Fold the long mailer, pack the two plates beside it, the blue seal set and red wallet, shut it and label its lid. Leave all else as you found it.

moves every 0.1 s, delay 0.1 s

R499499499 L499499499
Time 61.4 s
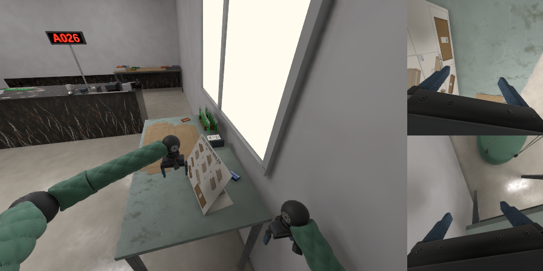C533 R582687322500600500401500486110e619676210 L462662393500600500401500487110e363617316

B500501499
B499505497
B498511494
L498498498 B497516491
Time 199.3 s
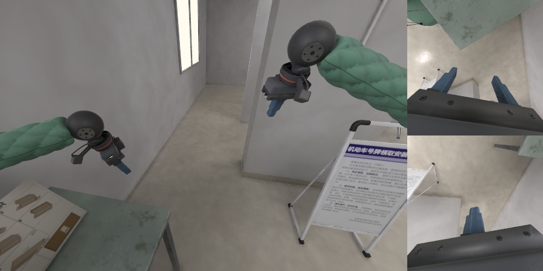C533 R558555365495594534401501484000e670556317 L419606357513596525440488579080e313565267

L443497484497487500500
L443498484497487500500
L444498485497487500500
L443497485496487500500e494490460
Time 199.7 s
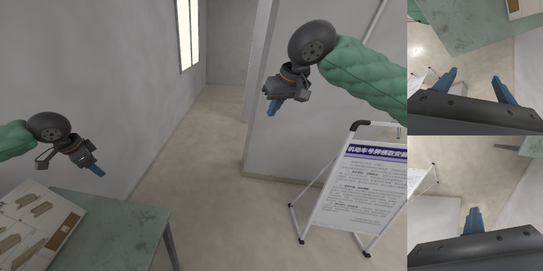C533 R558555365496594534401501484000e671556317 L396606352510597523426492567080e307562245

L443497484496487500500
L445497484497487500500
L445498484497487500500
L445497485497487500500
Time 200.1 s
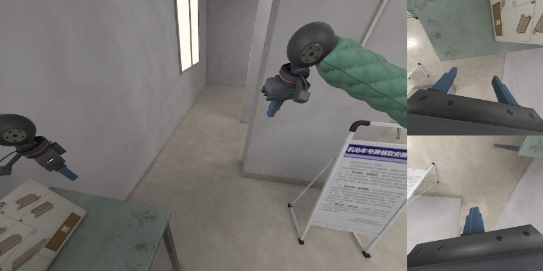C533 R558556366496594534401501484000e671556317 L372606346507598519415495552080e305559226

L444497484497486500500
L446497484497487500500
L445497484497487500500
L445497485497487500500
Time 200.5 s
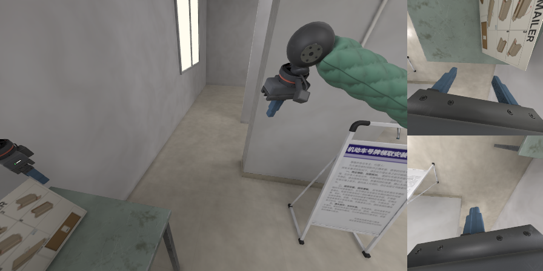C533 R558556366496594534401501484000e671556317 L349606340504599516406498535080e305557211

L444496484496487500500
L445496484496487500500
L446497485497487501500
L446497484497487501500
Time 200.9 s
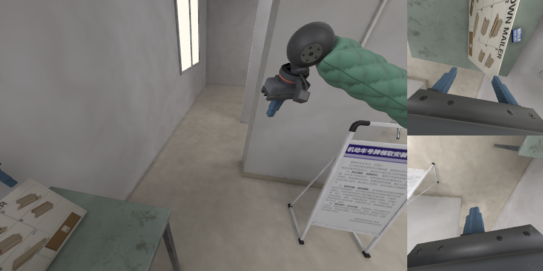C533 R558556366496594534401501484000e671556318 L326605334502599512402500517080e307555202

L446497484497487500500
L445497484497487500500e499503497
L444497484497486500500
L446498484497486500500
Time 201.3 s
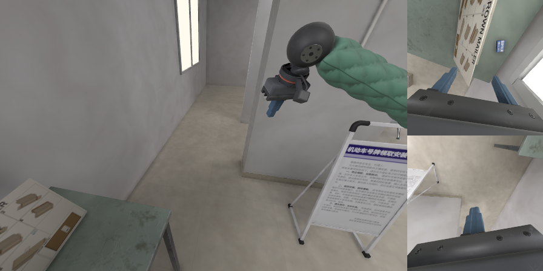C533 R558556366496594534401501484000e671556317 L303605328501600507400501499080e308554197

L446503484496486500500
L448511485496485501500
L453520486496485501500
L462532488498489501500
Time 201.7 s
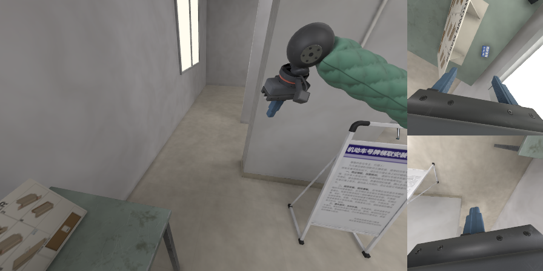C533 R558556366496594534401501484000e671556317 L280607322501600502402501478080e308554197

L471543491
L482551494
L491554497
L498554498
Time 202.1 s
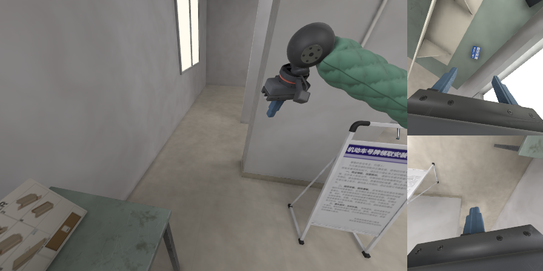C533 R558556366496594534401501484000e672556317 L267624318500600500405500468080e308554198

L501556499500500500500
L502555499
L502556499
L501554499
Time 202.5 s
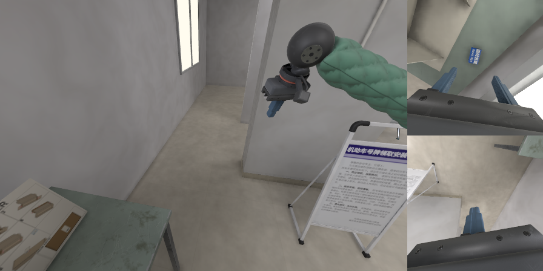C533 R558556366496594534401501484000e672556317 L266648318501600500405500469080e307556203

L502551499
L501532499
L501511499
hold
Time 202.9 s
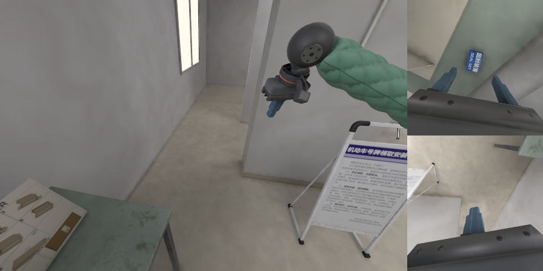C533 R558556366496594534401501484000e672556317 L266669318500600500405500469080e306560209

hold
hold
hold
L502498500
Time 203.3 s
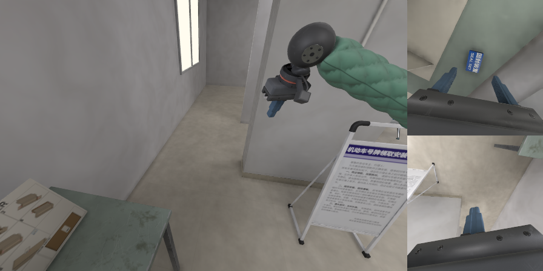C533 R558556366496594534401501484000e672556317 L266669318500600500405500469080e306560209

L503498501
L503498501
hold
hold
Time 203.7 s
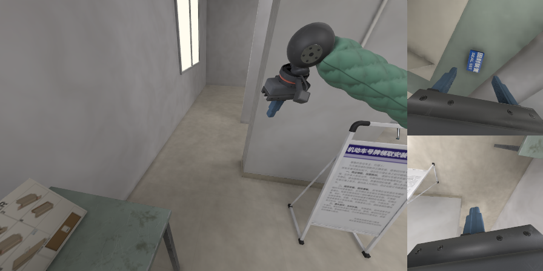C533 R558556366496594534401501484000e672556317 L266669318500600500405500469080e306560210

L501515499
L501534499
L502545499
L502544500500501500497
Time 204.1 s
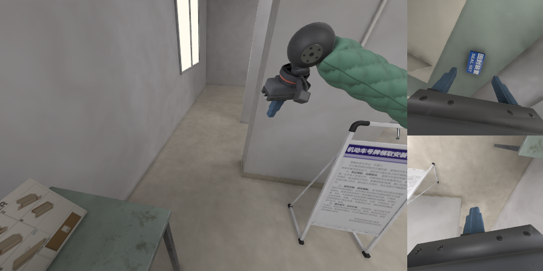C533 R558556366496594534401501484000e671556317 L266675319500600500405500469080e306562213

L501538499
L501530499500500501500e500512521
L501521499
L502515500500500501497
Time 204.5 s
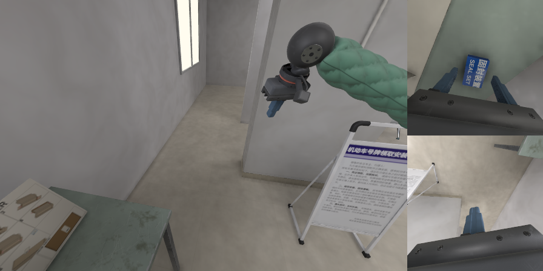C533 R558556366496594534401501484000e672556317 L267693318500600500405500469077e306567219

L502509498500500500500
L501502499500500500497
hold
L501498499500500500497
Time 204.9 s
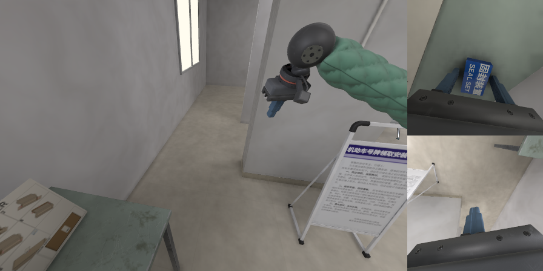C533 R558556366496594534401501484000e672556317 L267697318500600500405500469071e306569222

hold
L501498499501500500497
hold
L501497499500500500497
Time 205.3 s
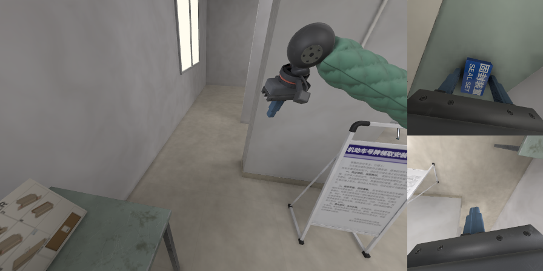C533 R558556366496594534401501484000e672556317 L267697318500600500405500469065e306569222

hold
L501498500500500500497
hold
L501498499500500500497
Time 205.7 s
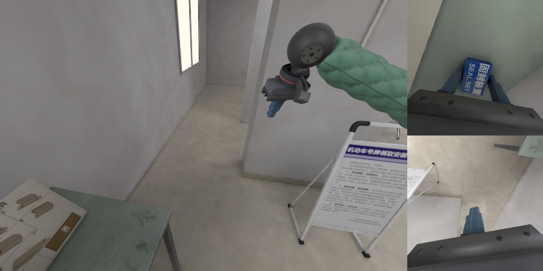C533 R558556366496594534401501484000e672556317 L266697318500600500405500469059e306569222

hold
L501498499500500501497
hold
L502498499500500500497
